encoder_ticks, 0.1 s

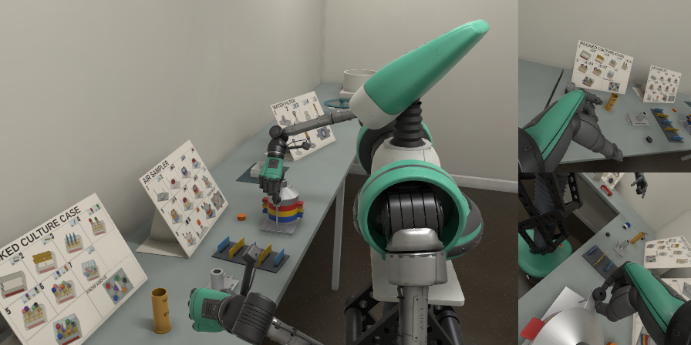R joints -35 98 15 84 138 -73 -103, 373 -456 134, 1 0 -100, 8 100 0, 12, tips 15 27 124, 15 65 125, 7 43 74, -10 40 66, -22 39 60. L joints -6 27 36 122 86 -86 21, 379 285 241, 0 -82 -57, -100 1 -1, 68, tips 15 9 124, 15 -103 125, 6 -44 74, -10 -40 66, -21 -39 60. Torso joints 348. Base. Camera 154 1067 828, 17 -92 -36, -98 -18 -1
1651,3161,2220,3002,3619,1221,872,12,15,27,124,15,65,125,7,43,74,-10,40,66,-22,39,60,1975,2351,2453,3436,3025,1070,2287,68,15,9,124,15,-103,125,6,-44,74,-10,-40,66,-21,-39,60,348,0,0,2048

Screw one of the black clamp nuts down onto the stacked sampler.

1707,2974,2318,3073,3409,1209,1107,0,18,51,115,19,42,116,7,43,71,-10,40,63,-20,39,57,1974,2350,2456,3438,3027,1069,2287,68,15,10,124,15,-103,125,6,-44,73,-10,-40,66,-22,-39,60,348,0,0,2048
